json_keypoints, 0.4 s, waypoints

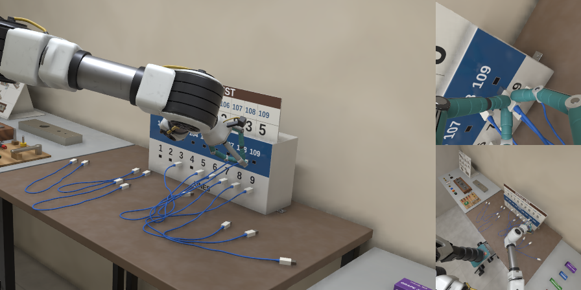R 683 -287 166, 76 1 -65, -65 -1 -76, 5, tips 0 -3 195, 11 4 198, -10 3 198. Base. Camera -512 -1253 646, 72 64 -28, 68 -73 7
{"arm": {"points": [592.4, -288.3, 245.0, 691.2, -286.6, 175.7, 675.0, -286.8, 157.1], "thumb": [0.0, -3.5, 195.1], "index": [11.0, 3.8, 197.8], "middle": [-10.5, 3.5, 198.1]}, "base": [0.0, 0.0, 0.000]}

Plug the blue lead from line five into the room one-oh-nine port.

{"arm": {"points": [601.4, -290.1, 235.4, 705.7, -288.5, 172.8, 679.1, -288.9, 141.7], "thumb": [0.0, 2.0, 193.1], "index": [-23.0, -5.4, 181.8], "middle": [24.5, -5.7, 181.1]}, "base": [0.0, 0.1, 0.000]}
